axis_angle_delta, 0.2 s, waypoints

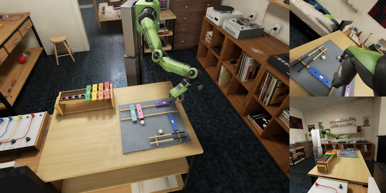R 374 -664 185, -4 -2 -100, -84 -55 4, 25, tips 16 19 107, 16 75 107, 6 43 74, -10 40 66. Base. Camera 409 -1475 981, -21 71 -68, 97 25 -3

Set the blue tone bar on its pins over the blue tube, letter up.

position: 0.0 0.0 -2.1; rotation: -0.06 0.95 -0.31 0.1; gripper: 2.5; thumb: 0.0 0.0 0.0; index: 0.0 0.0 0.0; middle: 0.0 0.0 0.0; ring: 0.0 0.0 0.0
base: 0.0 0.0 0.0
